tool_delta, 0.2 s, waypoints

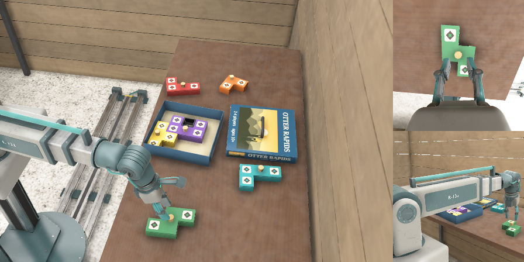R -88 982 636, 30 95 -1, -3 0 -100, 37. Camera 1072, 0 71 70, 100 -1 0

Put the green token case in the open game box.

R501498525500500500500
